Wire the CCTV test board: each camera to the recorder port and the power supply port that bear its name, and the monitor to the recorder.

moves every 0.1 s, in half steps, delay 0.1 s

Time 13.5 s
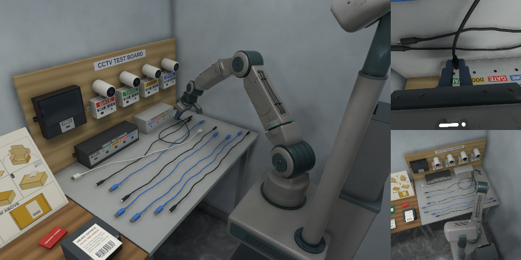C531 R474675569458586528445500416010e546577496

hold
hold
hold
hold
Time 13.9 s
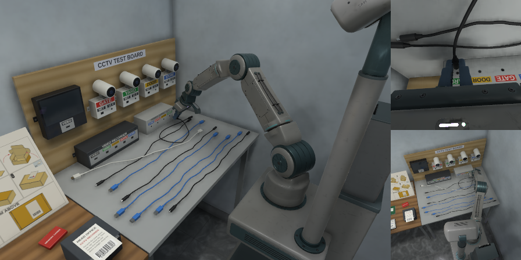C531 R472676572459586529444500417010e544579497

hold
hold
hold
hold
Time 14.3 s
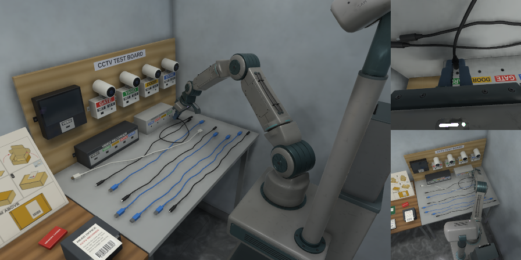C531 R472676572459587528444500417010e544579497

hold
hold
hold
hold
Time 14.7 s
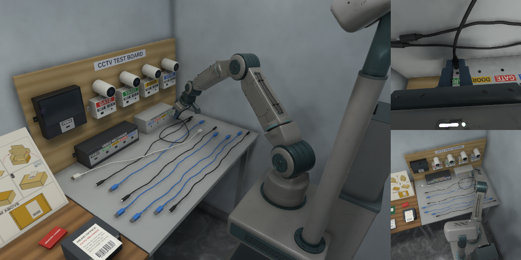C531 R472676572459587528444500417010e544579497

R489500508
R477498514501498501500
R477500514
R487500510
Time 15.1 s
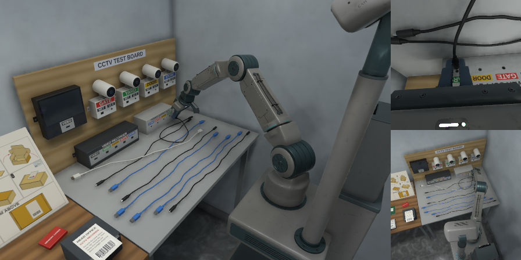C531 R470676573458586528444500417010e543581498

R489498508
R487498510
R489498508
R491498506
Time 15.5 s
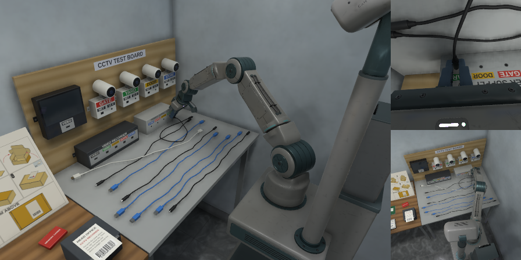C531 R468676575459587528445500417010e541583499

hold
hold
R484498510
R479498515
R479498515
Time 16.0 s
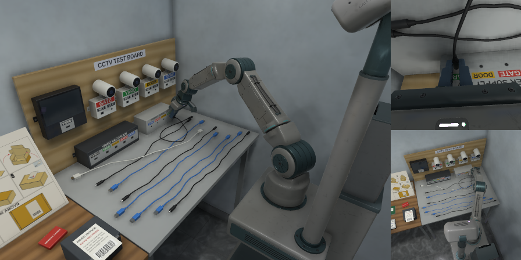C531 R467676575459587527445500417010e540585499

hold
hold
R494498506503500503500
R499500501501500501514
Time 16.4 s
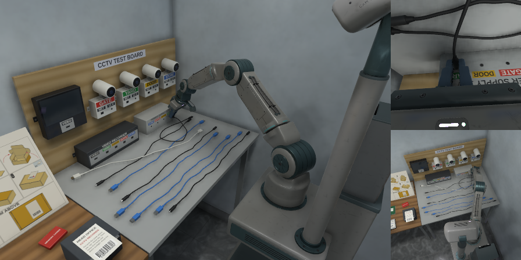C531 R466676576459587527445500417010e539585499

R500500500
hold
hold
R506496500
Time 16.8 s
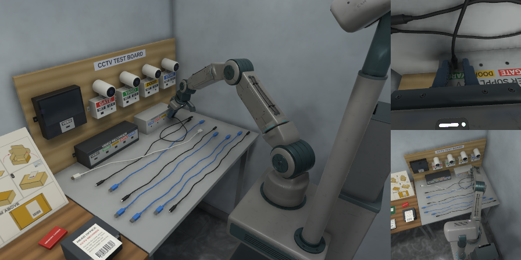C531 R466676576459587527445500417024e540584499

R516480493500502500500
R524464485500506500500
R533466477499516499500
R537478472497526497500
